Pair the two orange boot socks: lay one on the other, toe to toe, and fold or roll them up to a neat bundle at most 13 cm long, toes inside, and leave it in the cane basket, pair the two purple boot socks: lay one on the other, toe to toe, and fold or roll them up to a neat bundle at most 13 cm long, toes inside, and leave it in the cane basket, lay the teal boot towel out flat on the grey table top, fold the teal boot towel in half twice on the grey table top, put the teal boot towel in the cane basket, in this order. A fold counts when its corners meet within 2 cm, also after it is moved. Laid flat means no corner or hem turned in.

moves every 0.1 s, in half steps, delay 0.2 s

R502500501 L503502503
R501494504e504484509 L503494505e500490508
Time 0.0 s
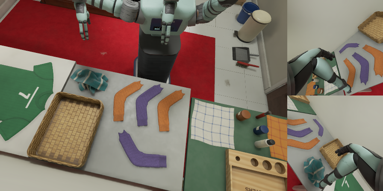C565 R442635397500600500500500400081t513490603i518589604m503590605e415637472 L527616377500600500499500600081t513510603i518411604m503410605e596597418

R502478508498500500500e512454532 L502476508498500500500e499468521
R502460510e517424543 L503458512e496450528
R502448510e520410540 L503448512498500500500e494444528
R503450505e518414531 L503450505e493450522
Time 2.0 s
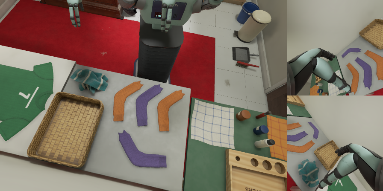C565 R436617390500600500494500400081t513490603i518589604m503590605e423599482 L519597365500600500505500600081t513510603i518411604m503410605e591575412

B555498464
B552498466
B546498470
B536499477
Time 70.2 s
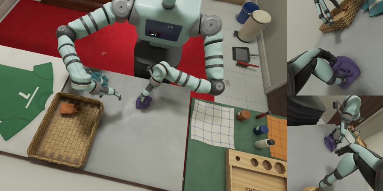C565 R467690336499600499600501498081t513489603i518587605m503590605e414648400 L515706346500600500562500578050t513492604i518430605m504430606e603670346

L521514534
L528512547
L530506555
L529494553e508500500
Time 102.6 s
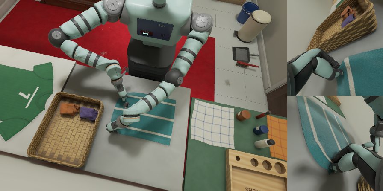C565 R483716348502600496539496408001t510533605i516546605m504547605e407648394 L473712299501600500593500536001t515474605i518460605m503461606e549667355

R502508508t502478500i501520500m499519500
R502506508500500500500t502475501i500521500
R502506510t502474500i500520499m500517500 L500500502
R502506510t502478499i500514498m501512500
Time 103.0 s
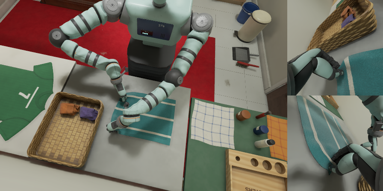C565 R483716349502600495539495408032t512520604i517565605m503564605e406649395 L473712299501600500593500536001t515474605i518460605m503461606e549667355

R502508510t502481498i500506499m501505500
R502508510t501486499i500498501m500499501
R502506510t500504501i500493501m500498500
R502506510t501518500i500488500m500496500
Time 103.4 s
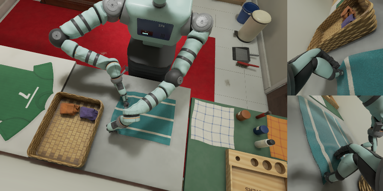C565 R483716351502600495539495408054t513505603i517572605m504570605e406649396 L473712299500600500593500536001t515474605i518460605m503461606e549667355

R500506510t502528497i500484498m500494499
R502506510t502526496i500487498m500494499
R502506508t501516497i500491499m500493499
R502504508t500504500i500496500m500494500
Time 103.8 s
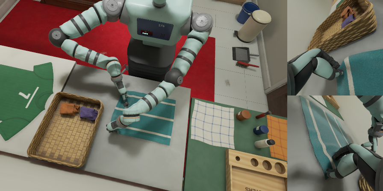C565 R483716353502600495539495408018t514530601i517557604m504564604e405650396 L473712299501600500593499536001t515474605i518460605m503461606e549667355

R502502510t500497502i500498500 L500498502t500483494i499508496m501501497
R503502512498500500500t499495502i500499500 L498496500t498500499i500489502m500483502
R500502516493500498500t499494502 L498494499t498512500i500475501m500478501
R495500524486500493500i500500501 L498494499t497515500i500475500m501476500
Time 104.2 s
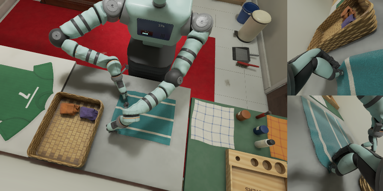C565 R483716354502600494539494408016t514530602i517556604m504561604e405651397 L473712299501600500593499536005t515474604i518457605m503456606e549667355

R492498527482500492500t500495502m500499501 L498496500t498514500i499482499m501486498
R491494523484500494500t500495502 L498494500t499506500i500493499
R493474514495500497500e489476513 L498494499t500502500
R495454505507500502500t500498501m500499500 L500494498
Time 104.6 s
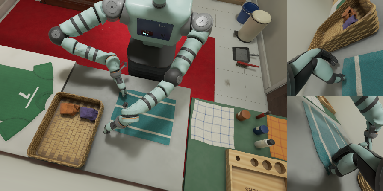C565 R481714359507598483538481409020t513525604i517557605m504559605e401654405 L472710299501600500593499536042t512488604i518433605m504434605e547665355

R496454501510500506500t500495500i500502500m499500500 L500484498
R498464500509500504500t500490500i500508500m500506500 L500472500
R500472500507500502500t500487500i500512500m500510500e500482500 L498466500
R504474501507500502500e495554524 L498466500
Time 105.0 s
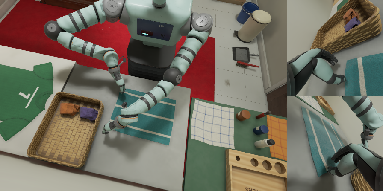C565 R480706359505599488538487409027t513520604i517559605m503560605e400644404 L471707298501600500593499536042t512488604i518433605m504433605e547663354

R499480502505500503500e494582536 L500476502
Re495546524
hold
R502502501500500500500
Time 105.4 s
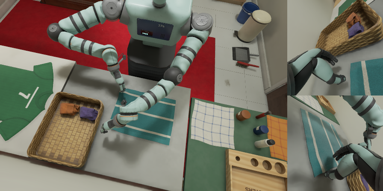C565 R479702359503600492539491408046t513510604i517569605m503569605e399654409 L471702298501600500593499536042t512488604i518433605m504433605e547661353

hold
hold
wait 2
R504502501e502514501 L502500501
Re502514501
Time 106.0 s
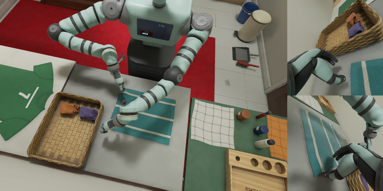C565 R479702359504600492539491408046t513510604i517569605m503569605e399654409 L471702298501600500593499536042t512488604i518433605m504433605e547661353

R502500501
R502500501
hold
R502502500500502500500 L507500502t500502500i500498500m500498500
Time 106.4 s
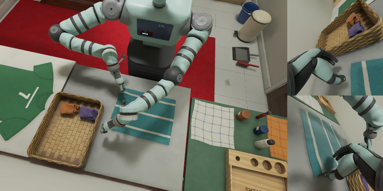C565 R480701359504600492539491408046t513510604i517569605m503569605e399656409 L471702298501600500593499536042t512488604i518433605m504433605e547661353

R500502492500508500500 L518500500500492500500
R498504482500514500500 L532502496500482502500
R497504470502522500500 L546506493500472502500
R495504462502526501500 L556506493500466500500
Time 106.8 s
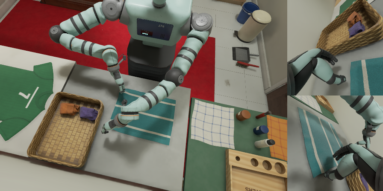C565 R479702357503600492533491406046t513510604i517569605m503569605e400657408 L474701297500600500591500542046t512490604i518432605m504432605e551665353

R495506460500528502500 L560506492500464500500
R493506463500530500500 L560506492500464500500
R493504463502530500500 L558506492500464500500e548518495
R493504461502528500500 L556504493500466500500
